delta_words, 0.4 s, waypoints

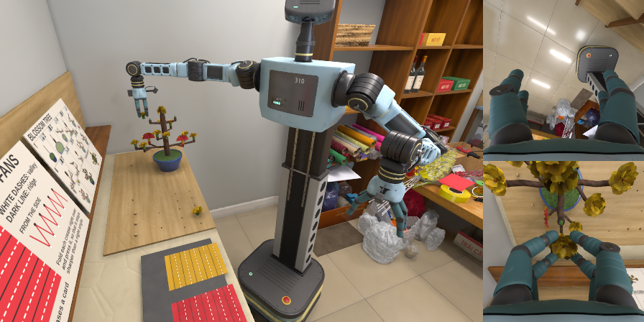R -506 399 1265, 1 100 -1, 37 -1 -93, 15, tips 19 -15 131, 19 17 131, -19 17 131, -19 -16 130. L 388 465 546, 0 100 0, -76 0 65, 112, tips 19 66 131, 19 -66 131, -19 -66 131, -19 66 131. Base. Camera 751, 1 47 88, 100 -2 0

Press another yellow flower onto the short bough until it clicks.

R right 5 away 8 tipaway 1 close 15t498511496i501483493m501481492r501514494 L right 1 tipaway 0 B500500500
